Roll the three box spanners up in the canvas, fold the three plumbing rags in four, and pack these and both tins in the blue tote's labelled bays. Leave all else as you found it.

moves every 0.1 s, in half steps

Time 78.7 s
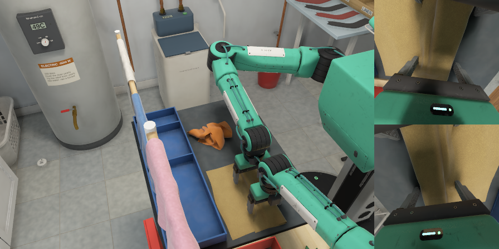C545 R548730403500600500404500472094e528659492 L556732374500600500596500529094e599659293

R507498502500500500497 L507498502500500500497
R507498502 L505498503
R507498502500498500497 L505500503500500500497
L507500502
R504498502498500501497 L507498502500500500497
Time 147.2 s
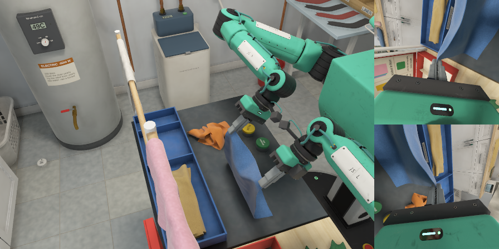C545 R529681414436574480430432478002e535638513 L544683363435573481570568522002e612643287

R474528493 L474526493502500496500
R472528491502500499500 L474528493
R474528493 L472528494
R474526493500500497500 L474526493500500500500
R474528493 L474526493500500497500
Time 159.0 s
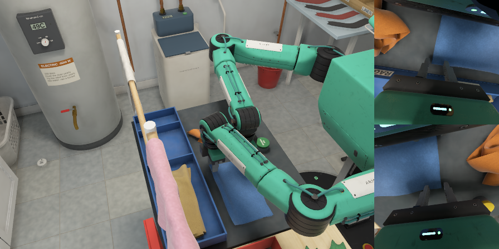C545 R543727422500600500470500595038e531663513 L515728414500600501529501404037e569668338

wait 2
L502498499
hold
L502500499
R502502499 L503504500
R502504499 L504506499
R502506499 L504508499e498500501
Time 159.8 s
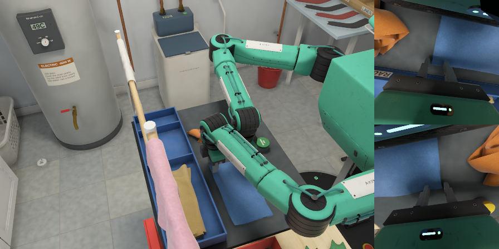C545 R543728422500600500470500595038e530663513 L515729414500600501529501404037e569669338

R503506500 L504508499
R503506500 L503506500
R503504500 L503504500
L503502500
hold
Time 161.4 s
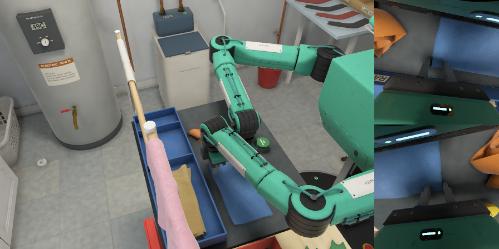C545 R543730421500600500470500595029e530665513 L515732414500600500529500404030e569670338

L503504495
R503502497500500500496 L503504495501500502495
R503502495 L503502495
R503502495502500499496 L503504495500500500496
L502504493
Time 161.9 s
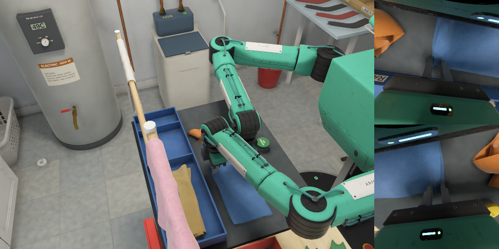C545 R543730420500600500470501595021e530665512 L516732413499600500529500404021e569670337

R502504496501500502496 L502502493500500500496
R502502496 L502502493
R502502496500500500496 L503504495501500502495
R503504495 L503504495
R503502495503500500497 L503504495500500500497
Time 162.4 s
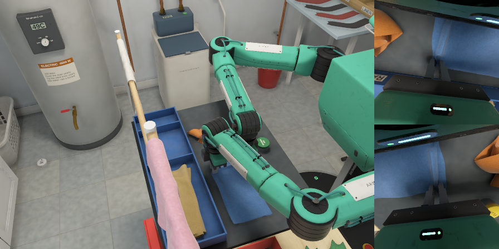C545 R544730419500600499470501595009e530665511 L516732412499600500529501404009e569670336

L504504492
R503504497500500500497 L504502492500500500497
R503504495 L502504493
L502504493
R503502495
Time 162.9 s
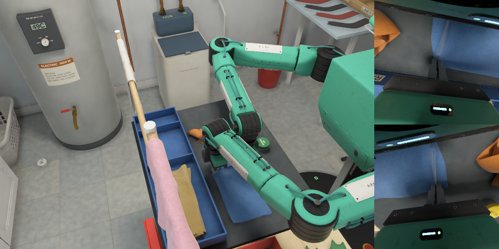C545 R544730419500600500470500595003e530665510 L516732411499600500529501404003e570670335

hold
R503504497 L502502496
hold
L502504496
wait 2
R503500500502500499504
R503500500502500499509
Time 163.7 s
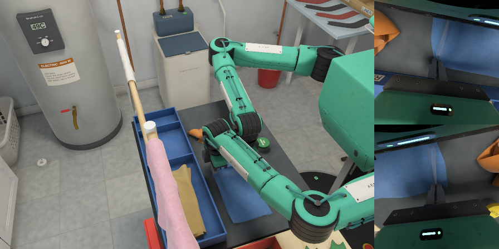C545 R544730418500600500470500595004e529665509 L517732411499600501529501404003e570670335

R504498502
R504494505500502500509
R501494507497502500500
R499496508497500500508
R498498510496500498500
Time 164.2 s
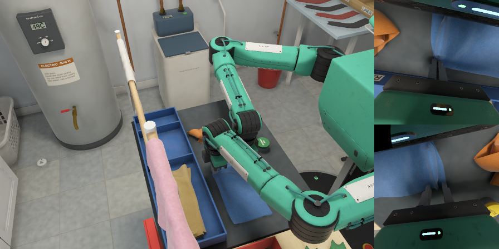C545 R544730420501600499471501596029e530665512 L516732411499600500529501404003e570670335

R499498508496500498508
R499498508496500498500
R501500507497500500500
hold
R501502502
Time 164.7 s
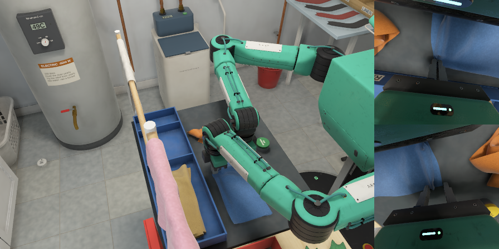C545 R543730422502600496471505596037e531666516 L516732411499600500529501404003e570670335

hold
hold
hold
R502502499
R503506497
R503510497
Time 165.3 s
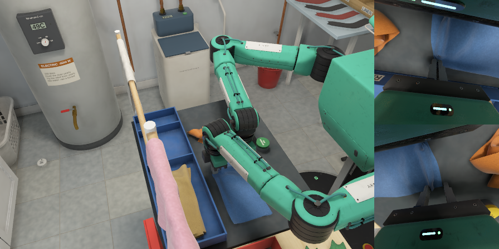C545 R543730422502600496471504596037e531667516 L516732411499600500529501404003e570670335

R502508499
R502508499500500500500
R502506499
R502506499502500499496
R503504497
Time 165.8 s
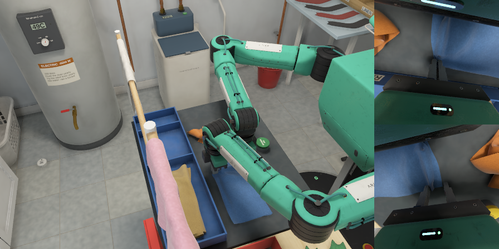C545 R543731422502600495471505596036e531667516 L517732411499600500529501404003e570670335

R502504496500500500492
R503504495
R503504495503500500488
hold
R505504496500500500493
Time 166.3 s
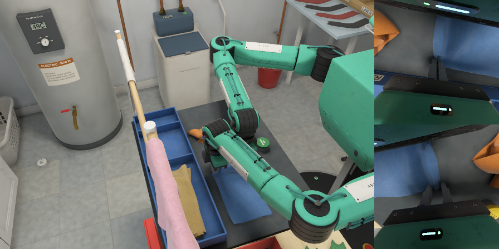C545 R544730421502600496471505596025e531667515 L517732411499600500529501404003e570670335

R503504497500500500500
R503504497502500499496
R503504495
R503504495500500500496
hold
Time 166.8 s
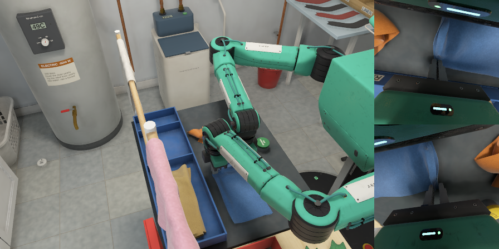C545 R544730420502600495471505596013e531667514 L517732411499600500529501404003e570670335

R503504497501500502496
R503504495
R503504495502500499497
R503504495
hold
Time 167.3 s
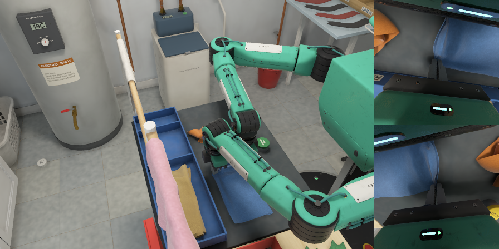C545 R544730419502600495471505596005e530667513 L516732411499600500529501404003e570670335

R503504495
hold
hold
hold
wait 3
R503496497503500500500 L502496496
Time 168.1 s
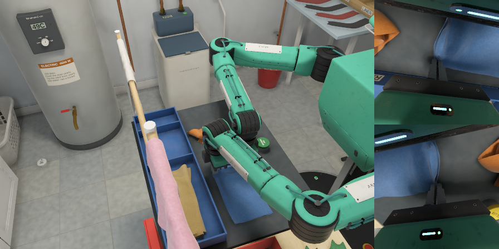C545 R544730418502600496471505596004e530667512 L517732411499600500529501404003e570670335

R503486497504500502500 L503484495
R503464495507502502495 L504462492499500498495
R505446493507502502500 L506442488
R506436488 L507434487
R506436485 L506436485
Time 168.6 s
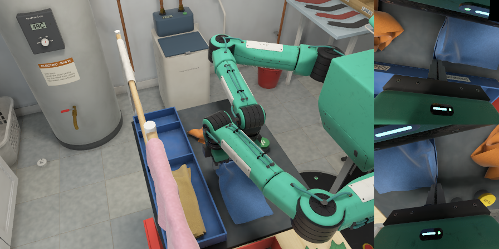C545 R545719416500600500472500596003e529661508 L517720408500600500529500404002e571665333

R506436485 L506436485
R507436487 L506436485e505468493
R506436488e503462487 L506436488e506464495
R504436492 L505436491e504466499
R503436495 L505436493e504466502
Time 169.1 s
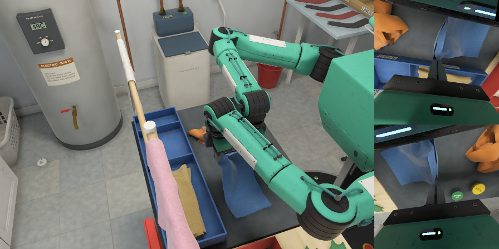C545 R546702414500600500472500596003e530651505 L518703405500600500529500404002e572656331

R502436496 L503434497
R502434496 L503434497
R503434497 L502436496
R502436499501498502500 L503436495500498500500
R500438500503494500500 L505440493503494500500
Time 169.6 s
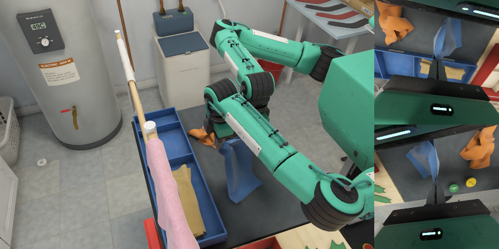C545 R546685413500600500470500596003e532643504 L518686404500600500530500405002e573647332

R498446507506484501500 L505444493507484502500
R493452513508474504500e507472497 L505452493508474504500e511478488
R491454518511470507500e513460500 L505454493509470505500e513478484
R491454520511468507500e518450503 L505454493509468505500e513482484
R489456522511468507500e522446508 L507456492509468505500e513486484
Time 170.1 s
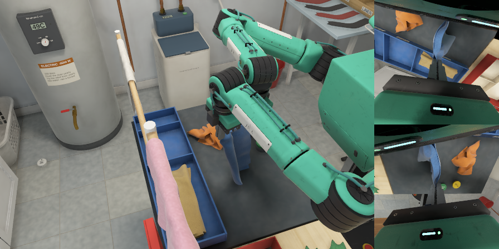C545 R543672417495600508448491585003e535633504 L519673402495600508553509415002e577641328

R486460521511468507500e525448508 L507460492509468505500e513486482
R485466520511468507500e523452507 L506468495511468507500e513488482
R485472517510468510500e523456507 L505474496510468510500
R485476517509468511500e523460510 L503478497510468510500
R484480518509468511500e523464512 L504480499509470511500
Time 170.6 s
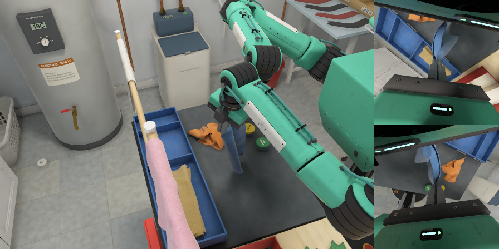C545 R539665422484598514427479565003e542620507 L519666401484598514574521436002e581638323

R481482518509470511500e517476512 L506482498509470511500
R483484517509470511500e517480512 L507484499509468511500
R481486515509468511500e518476513 L507486499509468511500
R483488514508468514500e514484517 L507488499507470512500
R482490512505470516500e507496518 L508490501506470513500
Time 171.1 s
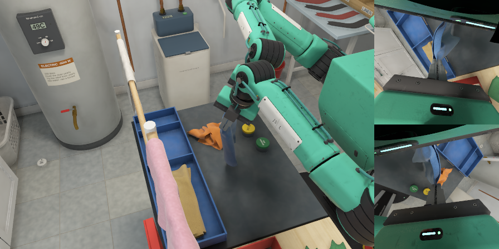C545 R533661427469594514415466539003e547614511 L521662401469594514586534461002e585635318

R480492511504470515500 L509492498504470515500
R480492511504470515500 L508492501504470515500
R482494509505470516500 L508494501504470515500
R482496507505470516500 L510496502505470516500
R481496505504470515500 L511498501505470516500
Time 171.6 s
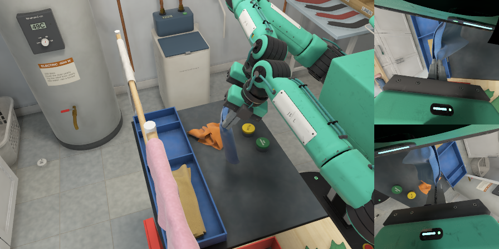C545 R528660429454589508413454516003e548615517 L522661401455589508587546484002e588631316

R481496505501468514500 L510496500501468514500
R483498504500468516500 L511496501498468514500
R483498504500470516500e503518536 L511498504498468514500
R481498502498470514500 L513498503498470514500
R482498499498468514500e496534537 L513498503498470514500
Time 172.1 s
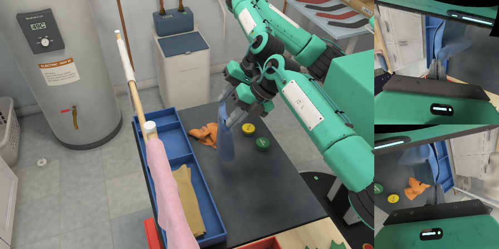C545 R522660430442581491420441489003e549620526 L525661402442581491580559511002e588625320

R482498499498470514500e495538535 L513500503498470514500
R487498500499478511500 L510500502498476510500
R494498499498486507500 L507498499499486506500
R499498498500492503500 L504496499
L504498499501498502500
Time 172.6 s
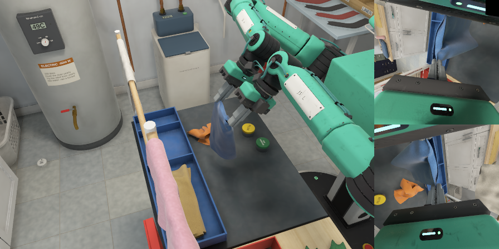C545 R519660430439577481427436478003e548626532 L526661403439577481574564522002e588622324

hold
hold
hold
B500492500
B500479499
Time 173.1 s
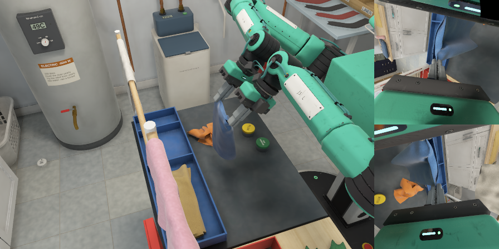C545 R519660430439577482426436478003e548626533 L526661403439577482573564523002e587622326

B500463499
B500451499
B500444499
B499444499
B499450499
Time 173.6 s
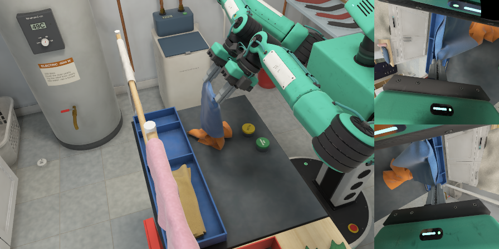C545 R510660459439577482426436478003e541626558 L518661432439577481574564522002e579622350

B500460499
B500473499
hold
hold
hold
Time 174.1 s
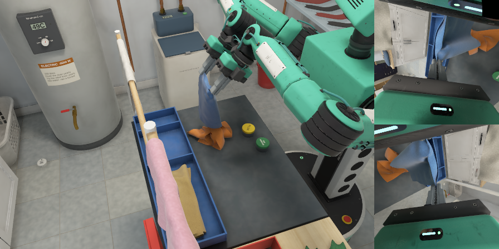C545 R508660467439577482426436478003e538626569 L516661439439577482574564522002e576622361

hold
hold
hold
hold
hold
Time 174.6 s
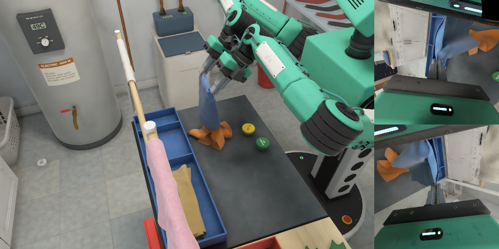C545 R508660468439577482426436478003e538626570 L515661440439577482574564522002e576622362

hold
hold
hold
hold
hold
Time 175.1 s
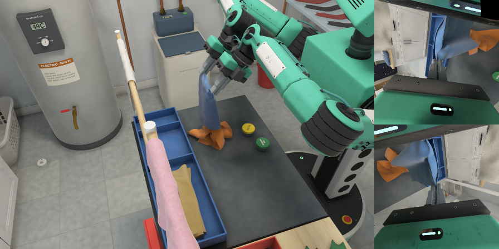C545 R508660467439577482426436478003e538626569 L515661440439577482574564522002e576622362

hold
hold
hold
hold
hold
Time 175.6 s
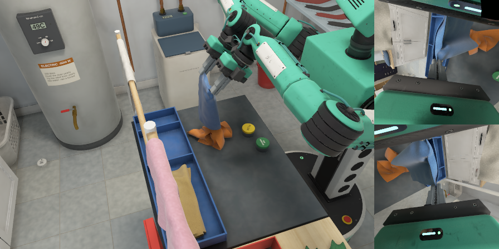C545 R508660467439577482426436478003e538626569 L515661440439577482574564522002e576622362

hold
hold
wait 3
R500496497 L502496499
R497494497500500503500 L497494497500500503500
R495492494499500506500 L495492494498500504500
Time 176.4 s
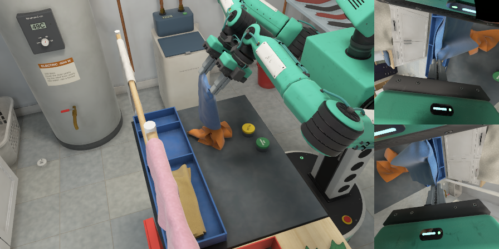C545 R508660467439577482426436478003e538626569 L515661440438577482573564522002e576622362

R491488492498500507500 L491490492499500506500
R484484490498498507500 L486486489499500508500
R479482486498498510500 L482484487498500510500
R477484485498500510500 L479484486498498510500
R476488486499500508500 L477488488499498508500
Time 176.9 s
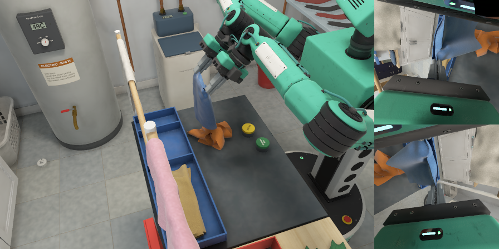C545 R503656464433572480431430479003e537626567 L510657437433572480569570521002e577621361

R474492490499500506500 L476492489499500506500
R474494490498500504500 L473496489498500504500
R474496490498500504500 L471498490498500504500
R474496490 L472496491
R474498490500500503500e495500491 L475496492500500503500
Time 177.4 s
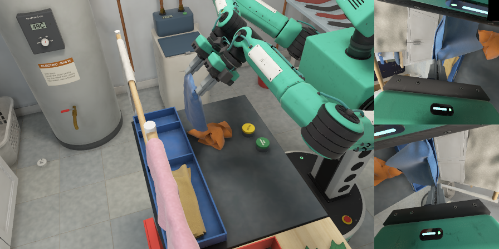C545 R495655462431569480434428480003e535627565 L502657435431569479566572520002e576623361

R474498490499500506500 L474498490500500503500
R472498491 L474498490499500506500
R472498491 L474498490
R474500490500498503500 L474500490500500503500e495504504
R474500490498498504500 L472502491500500503500e495504504
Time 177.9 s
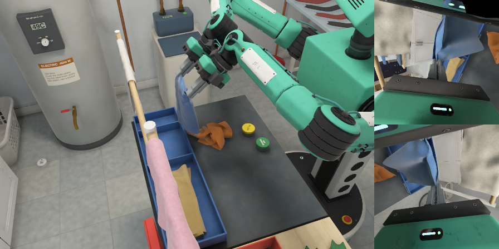C545 R487656459429568479435426480003e534627563 L495657432429567479564574520002e575624361

R474502490498500504500 L472502491498500504500
R474504490499500506500 L475506492498500504500
R477510490499500506500 L477508490499500506500
R479514494498500504500 L480512491
R485518494 L484518493500500503500
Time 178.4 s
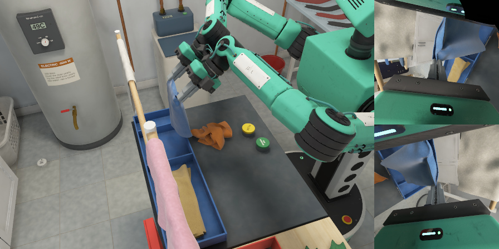C545 R480658457427565478438424481003e532630561 L487659430427565478562576519002e573627361

R489522496500500503500 L489522496
R496526498 L496526498
R502526499 L502526499
R504522499 L503524497
R503518500e497504497 L503518497
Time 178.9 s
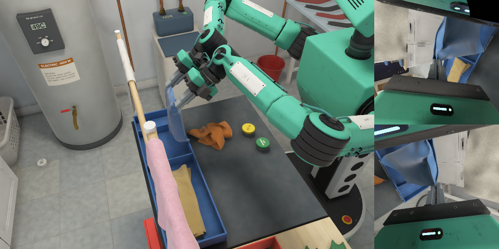C545 R478665457426564478439423481003e530633561 L485666429427564478561577519002e572630361

R502512499 L502512499
R502504499 L503506500
R504502499
hold
hold
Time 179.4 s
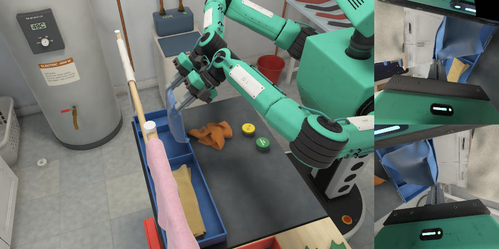C545 R478667457426564478439423481003e530633561 L485668429427564478562577518002e571631361

hold
hold
R502496499
hold
hold
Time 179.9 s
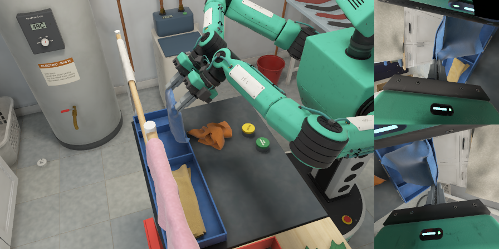C545 R478667457426564478439423481003e530633561 L485668430427564478562577519002e571631361

hold
hold
hold
hold
R504496499500502500500 L502496499500502500500
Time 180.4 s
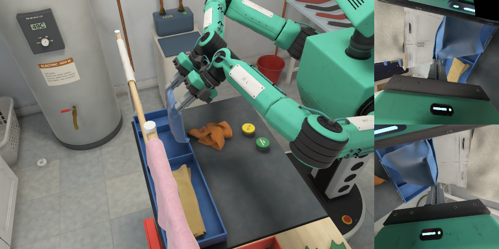C545 R478667457426564478439423481003e530633561 L485668430427564478562577518002e571631361

R504494499500504500500 L500494497500504500500
R506492498500510500500 L498490494501508502500
R507488497500514500500 L496488495501514502500
R509486495501514502500 L495488494500516500500
R510486497501514502500 L495488494500514500500e509500485
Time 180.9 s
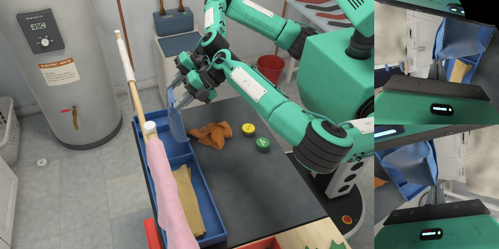C545 R479665456425564485437423487003e530631557 L484666429425564485563576513002e573632357

R509488498500516500500 L493488495501514502500
R509488498500516500500 L495488497500514503500
R509490498501514502500 L493490495498516501500
R509492498501514502500 L495492497500516500500
R510496497498514501500 L496494498500514500500
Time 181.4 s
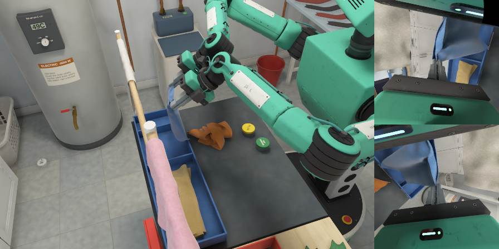C545 R481663456423564495436423495003e529628551 L482664428423564495564577504002e575633353

R510496497500516500500 L496496498501514502500
R509498498500516500500 L496498498501516502500
R507498497500514500500 L496500495500516500500
R509500498500514500500 L497500497500514500500
R509502498500514500500 L497502500500514500500
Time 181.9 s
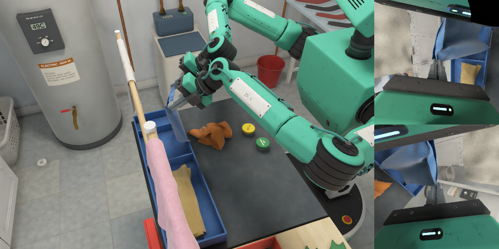C545 R482663455424564506436423504003e529626545 L480664427423564506564577496002e577636349

R509506498498510501500 L499506498500510500500
R509510498500508500500e499498486 L499510498500506500500
R506514501500504500500 L501512502
R506516501 L504514502
R504518502 L504516502
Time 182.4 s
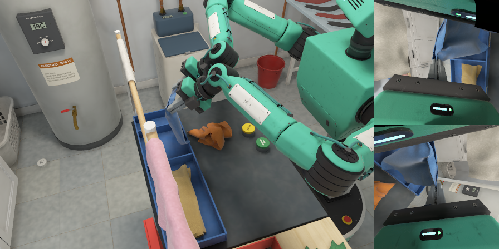C545 R484666455424564510436423508003e528626542 L480668427424564510564577492002e577639347

R504516502 L503518500
R504512502 L504514499
R503506500 L504506499
L503500500
R503498500
